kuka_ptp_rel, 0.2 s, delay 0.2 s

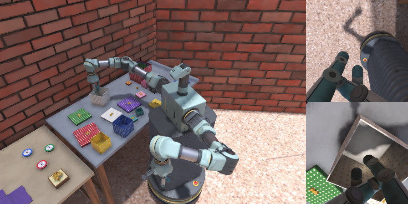R joints 119 64 -119 59 -117 116 -3, 481 -602 949, 0 0 -100, -73 69 0, 30, tips 0 34 130, 13 13 155, -15 8 155. L joints 143 64 -117 96 -119 139 -68, 403 420 1086, 0 0 -100, 69 -72 0, 32, tips 0 -34 130, 16 -14 157, -15 -7 155. Torso joints 257. Base. Camera 637 825 1936, -34 -69 -64, -90 44 -1

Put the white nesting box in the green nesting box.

R: PTP_REL {A1 -0.12, A2 0.07, A3 0.05, A4 0.11, A5 0.04, A6 -0.14, A7 0.13}
R: GRIP(29.3)
L: GRIP(32.4)
